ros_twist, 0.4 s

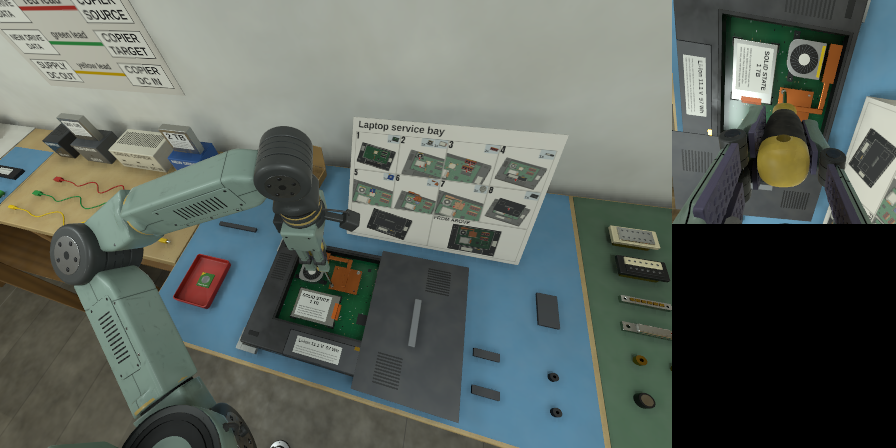R 571 -61 1058, 2 1 -100, 99 15 2, 31. Base. Camera 342 -226 1562, 50 25 -83, 28 -95 -12

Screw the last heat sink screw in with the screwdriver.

twist: {linear: {x: 0.007, y: 0.002, z: 0.000}, angular: {x: 0.01, y: -0.01, z: -2.16}}
gripper: {position: 0.000}
cmd_vel: {linear: {x: 0.000, y: 0.000}, angular: {z: 0.000}}
